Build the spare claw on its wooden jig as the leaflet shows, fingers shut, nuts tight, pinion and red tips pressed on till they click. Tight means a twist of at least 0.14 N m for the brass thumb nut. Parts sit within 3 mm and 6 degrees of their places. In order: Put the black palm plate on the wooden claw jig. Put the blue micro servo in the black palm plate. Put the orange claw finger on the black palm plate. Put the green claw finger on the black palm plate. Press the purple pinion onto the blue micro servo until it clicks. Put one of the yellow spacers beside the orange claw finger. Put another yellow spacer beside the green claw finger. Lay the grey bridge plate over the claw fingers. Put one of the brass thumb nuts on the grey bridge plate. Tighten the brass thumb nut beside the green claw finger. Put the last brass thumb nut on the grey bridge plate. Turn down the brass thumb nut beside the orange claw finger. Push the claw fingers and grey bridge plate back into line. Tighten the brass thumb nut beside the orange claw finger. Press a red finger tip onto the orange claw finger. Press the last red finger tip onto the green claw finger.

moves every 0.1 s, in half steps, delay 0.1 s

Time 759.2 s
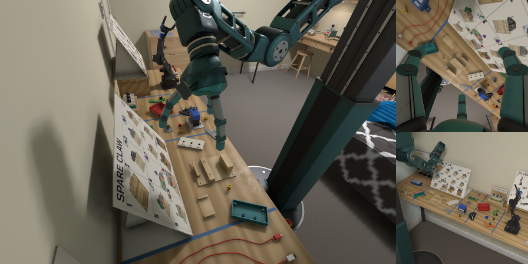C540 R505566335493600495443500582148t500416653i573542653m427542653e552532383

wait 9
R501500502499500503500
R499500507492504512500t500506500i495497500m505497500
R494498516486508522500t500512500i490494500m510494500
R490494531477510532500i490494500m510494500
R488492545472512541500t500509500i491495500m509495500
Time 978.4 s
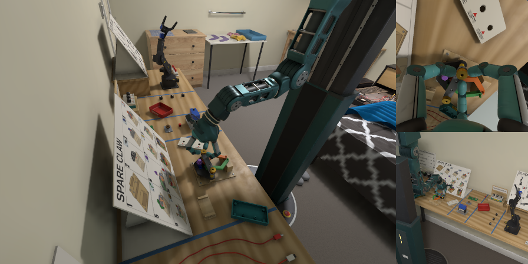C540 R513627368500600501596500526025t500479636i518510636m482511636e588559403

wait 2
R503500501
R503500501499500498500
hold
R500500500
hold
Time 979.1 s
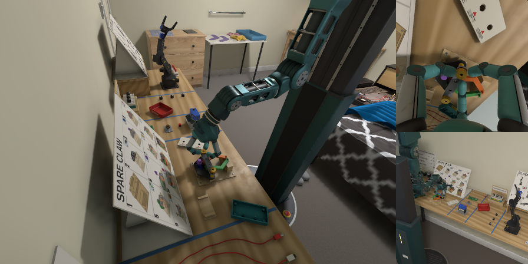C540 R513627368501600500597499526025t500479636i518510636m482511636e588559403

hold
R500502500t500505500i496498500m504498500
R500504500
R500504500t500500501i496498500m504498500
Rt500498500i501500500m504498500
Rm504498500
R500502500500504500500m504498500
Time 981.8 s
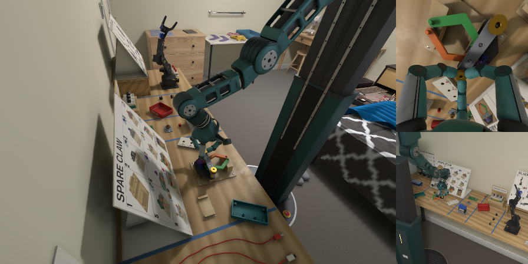C540 R513628369501600501401501487014t500482636i513508634m489507634e550541388

R505502496499602503500
R505502496498602501500t500515489i483490487m516489487
R502502495498604501500m516489487
R502502495501606502500m516489486
R502502495502608504500m516489486
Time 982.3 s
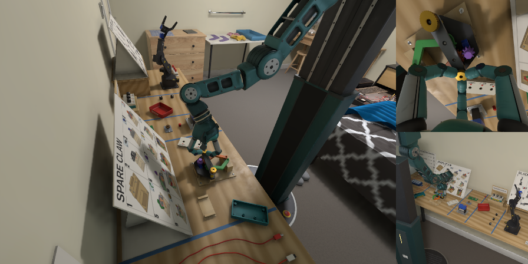C540 R513628369502600501426501567014t500482635i513508634m489507634e558548397

R502502495500610504500m516489486
R502502495500608504500t500515489m516489486
R500502496500604504500i481489485m515489487
R500500496500598504500i480488484m514490488
R497500497502592504500m513490489
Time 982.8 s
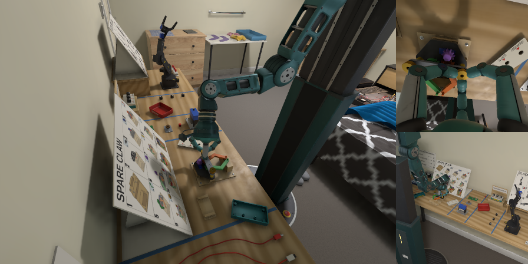C540 R514628369502600501513499599013t500483634i516509635m492505633e576556403

R494498496502584504500m510492491
R494498496500576504500t500514491m507494493
R492500497500568504500m507494494
R493502499502560504500i479487483m506495495
R492500497502538504500t500512493i479487483m504496496
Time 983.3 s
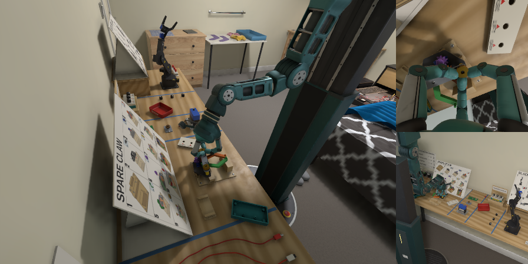C540 R514628369502600500578499563008t500485632i516509636m497502631e587559404

Ri478486480m503497496
Rt500511495i483490488m511494489
Rt500497506i503502505m496502506
Rt500500506i500500505m498501506
Rt500501504i499499503
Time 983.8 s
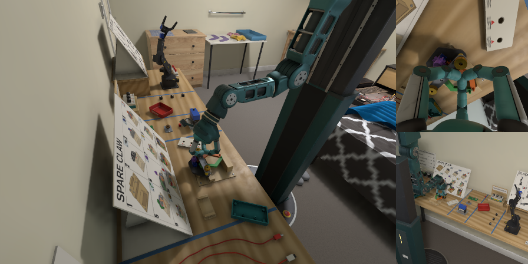C540 R513628368501600500582499558002t500488635i510506635m496502635e587559404

Rt500504501i497498501
R500498500t500497500i503501500m492505500
R500488500t500490501i508505500m487507500
R500480500t500487499i511506499m485509499
R500478500500496500500i509505500
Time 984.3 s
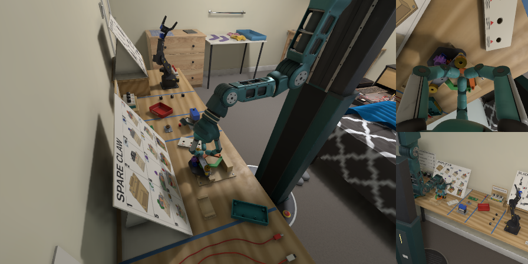C540 R513625368500600500582499558019t500481637i515509636m485509636e588559404

R500478500500486500500
R496484502500468500500
R491492504500450500500
R486496504500436500500
R485498505500428500500
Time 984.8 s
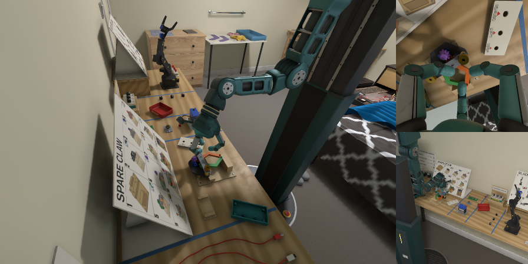C540 R512622369500600501562500579031t500476636i520512636m479512636e586558404

R483500506499426498500
R485500505499426498500
R485500505498426501500
R486500504498428501500
R489500505500434500500
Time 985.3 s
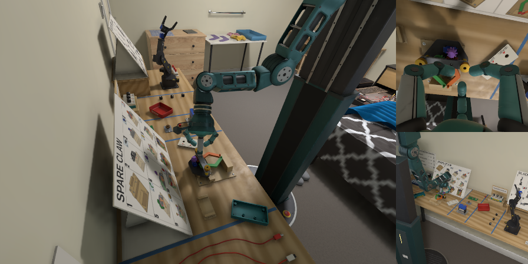C540 R508622370500600500497500600031t500476636i520512637m479512636e573555403

R493498503500444500500
R496500502502458499500
R497500499502472499500
hold
hold
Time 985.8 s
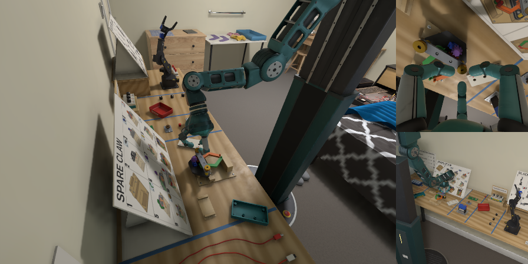C540 R507622370500600500457500590031t500476636i520512637m479512636e563551401

R502512504499500498500t500502500i499499500m501500500
R502522504i498499499
R501524502500500500500t500505498i494497497m506497497
R500520500t500501500i499499500m501499500
R500514500t500503498i495497497m505497497
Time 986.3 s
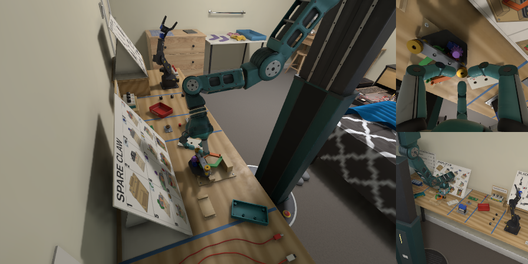C540 R507626371501600500457500590024t500479635i517510635m482511635e562550401

R500510500t500498502i502501502m499501502
Rt500498501
Ri503502502
Rt500499500
hold
Rt500503500i497499500m502499500
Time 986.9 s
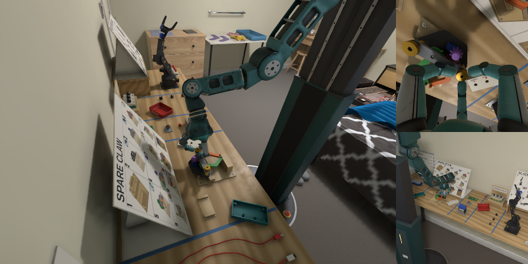C540 R507628371500600500457500590027t500478636i519511637m481511636e561550400

Rt500505500i496497500m504497500
Rt500505500
Rt500504500i496497500m504497500
Rt500499500i500500499m504497500
Rt500501499i497498498m503498498
Rt500505496i491495494m508495494
Rt500508495i488493492m510494492
hold
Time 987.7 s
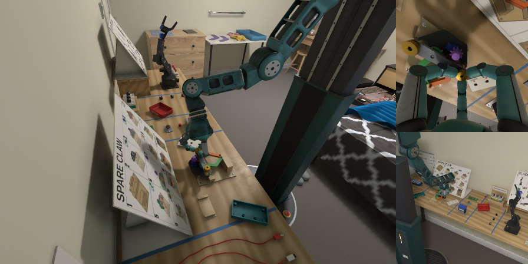C540 R507628371500600500457500590016t500483636i515508636m487508636e561550400

Ri490494493
hold
Ri490494493
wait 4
R499498498
hold
hold
R500500500
hold
R500498500
R500494500
R500492500
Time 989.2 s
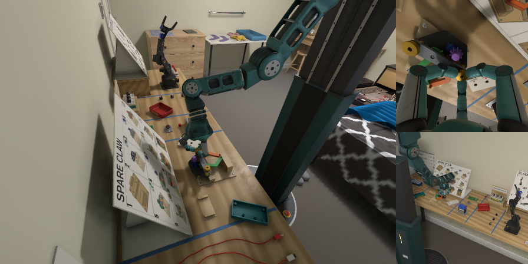C540 R507628371500600500457500590016t500483636i515508636m487508636e561550400

R500490500i490493493m508495494
R501488502i491493493m508495494
R501488502i491493493m508495494
R500488500t500508495i489492492m509494493
R499490498t500510494i488491491m511493492
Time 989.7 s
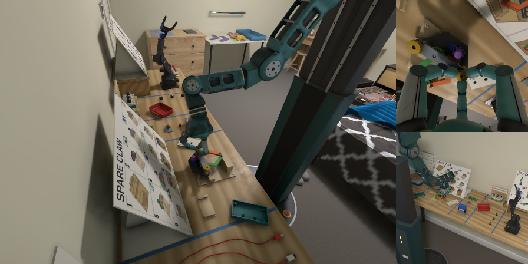C540 R507625371500600500457500590016t500482636i515508636m487507635e562550401

R500494500t500511492i487490489m512492491
R500496500i487490490m512492492
Ri487490490m511492492
Ri487490490m511493492
Ri487490490m511493492
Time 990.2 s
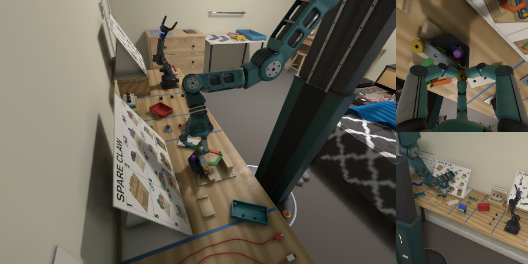C540 R507624371500600500457500590015t500483636i515508635m488507635e562551401

R500502500i487490490m511493492
R500506500i487490490m511493492
R500510500499500503500i487490490m511493492
R500510500i487490490m511493492
R502510499500500500500i487490490m511492492
R500510500i487490490m511492493
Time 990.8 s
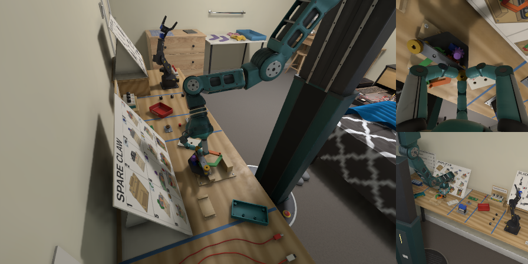C540 R507626371499600500457500590015t500483636i515508635m488507635e562551401

R500508500i487489490m511492493
R500506500i487489490m511492492
Ri487489490m512492491
Ri487489490m512492491
Ri487489490m512492491
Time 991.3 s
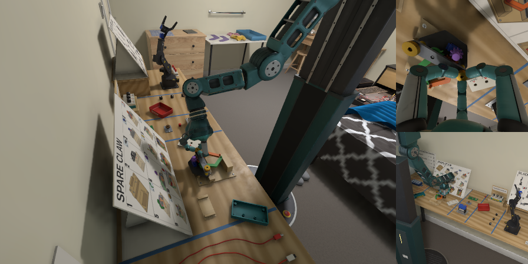C540 R507628371500600500457500590015t500483635i515508636m487507636e561550400

Ri487489490m512492491
Ri487489490m512492491
R500502500t500506497i492494495m507495496
Rt500501500i499499500m501499500
Rt500499500i501500500m499500500
R500498500t500498499m499501499
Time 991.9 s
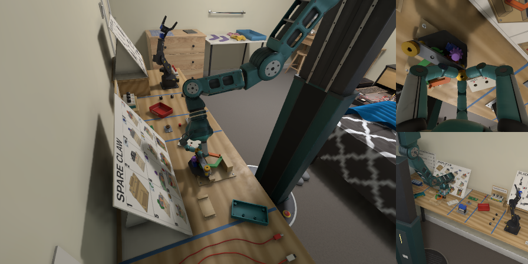C540 R507628371500600500457500590017t500483636i515509637m486508637e561550400

Rt500498499i501501499m499501499
Rt500498499i502501499m498501499
Rt500492501i507504499m491505500
Rt500491501i509505500m490506500
Ri507504501
hold
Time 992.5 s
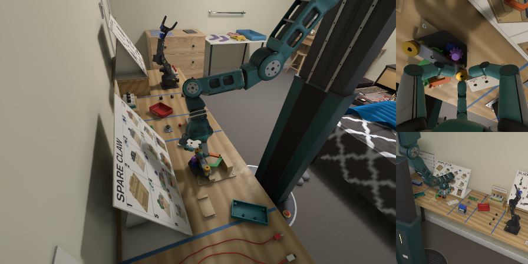C540 R507628371500600500457500590036t500473636i523513636m478513636e561550400

hold
hold
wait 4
R500498500
R500496500
R502490499
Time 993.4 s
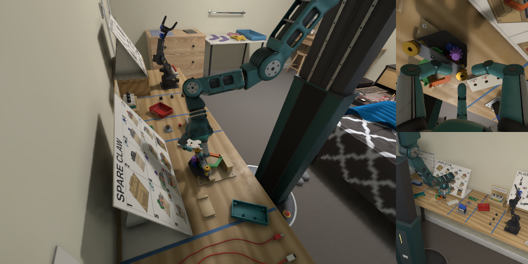C540 R507627371500600500457500590041t500471636i525514637m475515636e561550400

R502482499
R503480497500496500500
R505486491500490500500
R510494482500480500500
R514498472500468500500
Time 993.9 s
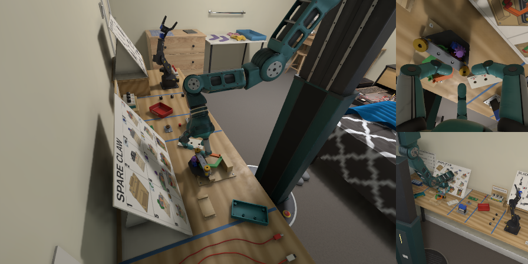C540 R508624369499600500452500588041t500471636i525514637m475515636e562551400

R518500463500460500500
R521500460501458497500
R519502465501464497500
R513500475500472500500
R509500485500482500500
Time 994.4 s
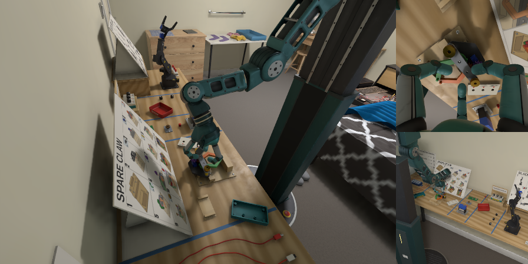C540 R513624360500600500426500567041t500471636i525514637m475515636e559548394

R504498494
hold
hold
hold
R500510500
R499518498
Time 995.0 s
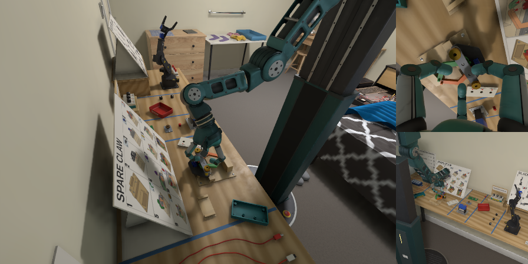C540 R514624359500600500422500563041t500471636i525514637m475515636e559548393

R497520499
R500520500497498499500
R500516500
R500512500500500500500
R500510500
